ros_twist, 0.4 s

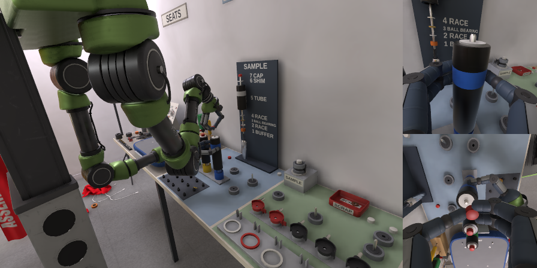R 558 35 286, 4 0 -100, -99 12 -4, 8, tips 0 -13 128, 12 11 130, -12 13 131. L 565 43 191, 87 -50 0, -50 -87 0, 42, tips 0 28 144, 12 -30 146, -12 -30 146. Base. Camera -128 -654 624, 62 71 -34, 72 -69 -12

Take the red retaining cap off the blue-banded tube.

right_twist: {linear: {x: -0.130, y: -0.068, z: -0.151}, angular: {x: 0.00, y: 0.00, z: -0.14}}
right_gripper: {position: 0.000}
right_thumb: {thumb_x: 0.000, thumb_y: 0.000, thumb_z: 0.000}
right_index: {index_x: 0.000, index_y: 0.000, index_z: 0.000}
right_middle: {middle_x: 0.000, middle_y: 0.000, middle_z: 0.000}
left_twist: {linear: {x: 0.000, y: 0.000, z: 0.000}, angular: {x: 0.00, y: 0.00, z: 0.00}}
left_gripper: {position: 0.027}
left_thumb: {thumb_x: 0.000, thumb_y: 0.000, thumb_z: 0.000}
left_index: {index_x: 0.000, index_y: 0.000, index_z: 0.000}
left_middle: {middle_x: 0.000, middle_y: 0.000, middle_z: 0.000}
cmd_vel: {linear: {x: 0.000, y: 0.000}, angular: {z: 0.000}}
